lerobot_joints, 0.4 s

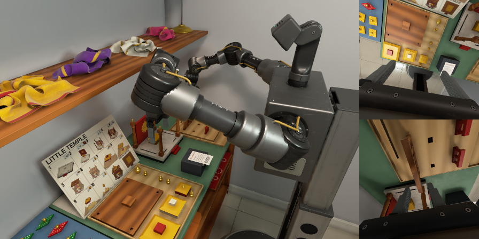R joints 99 45 -123 70 -56 30 -147, 595 -411 159, 2 31 -95, -100 6 0, 42. L joints 117 21 -101 102 -84 24 171, 506 149 354, 0 0 -100, 0 -100 0, 110. Torso joints 779. Base. Camera 135 860 884, 32 -80 -51, -93 -37 0
{"right_j1.pos": 98.9, "right_j2.pos": 45.3, "right_j3.pos": -122.9, "right_j4.pos": 70.2, "right_j5.pos": -56.4, "right_j6.pos": 29.9, "right_j7.pos": -146.6, "right_grip.pos": 38, "left_j1.pos": 116.9, "left_j2.pos": 20.6, "left_j3.pos": -100.8, "left_j4.pos": 102.2, "left_j5.pos": -83.7, "left_j6.pos": 24.3, "left_j7.pos": 170.5, "left_grip.pos": 100, "t1.pos": 779.1, "forward.pos": 0.0, "left.pos": 0.0, "turn_left.pos": 0.0}

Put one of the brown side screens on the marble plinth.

{"right_j1.pos": 96.6, "right_j2.pos": 44.7, "right_j3.pos": -122.8, "right_j4.pos": 69.1, "right_j5.pos": -54.8, "right_j6.pos": 29.3, "right_j7.pos": -146.6, "right_grip.pos": 38, "left_j1.pos": 116.9, "left_j2.pos": 20.6, "left_j3.pos": -100.9, "left_j4.pos": 102.1, "left_j5.pos": -83.7, "left_j6.pos": 24.3, "left_j7.pos": 170.4, "left_grip.pos": 100, "t1.pos": 779.0, "forward.pos": 0.0, "left.pos": 0.0, "turn_left.pos": 0.0}
